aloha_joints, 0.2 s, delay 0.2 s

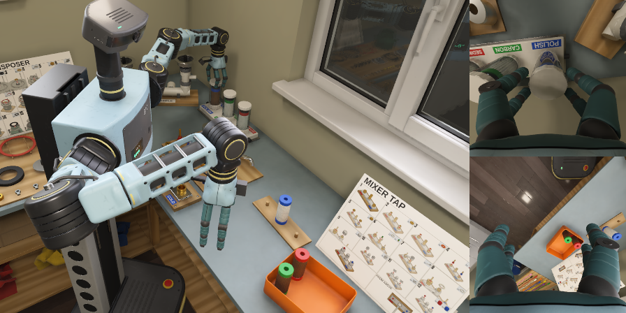R joints 147 59 -123 110 -59 99 135, 401 -266 402, 0 0 -100, 0 100 0, 112, tips 19 -66 131, 19 66 131, -19 66 131, -19 -66 131. L joints 74 102 -93 48 105 -79 -108, 184 775 171, 0 0 -100, -62 78 0, 55, tips 19 35 131, 19 -36 131, -19 -36 131, -19 36 131. Torso joints 718. Base. Camera 488 -850 1061, -9 77 -63, 98 17 8
[1.296, 1.788, -1.618, 0.829, 1.832, -1.382, -1.884, 0.49, 0.019, 0.035, 0.131, 0.019, -0.036, 0.131, -0.019, -0.036, 0.131, -0.019, 0.036, 0.131, 2.568, 1.035, -2.143, 1.915, -1.028, 1.721, 2.350, 1.00, 0.019, -0.066, 0.131, 0.019, 0.066, 0.131, -0.019, 0.066, 0.131, -0.019, -0.066, 0.131, 0.718, 0.000, 0.000, 0.000]

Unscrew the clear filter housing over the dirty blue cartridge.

[1.297, 1.787, -1.618, 0.829, 1.830, -1.383, -1.991, 0.25, 0.018, 0.019, 0.128, 0.019, -0.013, 0.126, -0.019, -0.013, 0.126, -0.019, 0.012, 0.126, 2.567, 1.034, -2.143, 1.915, -1.028, 1.721, 2.350, 1.00, 0.019, -0.066, 0.131, 0.019, 0.066, 0.131, -0.019, 0.066, 0.131, -0.019, -0.066, 0.131, 0.718, 0.000, 0.000, 0.000]
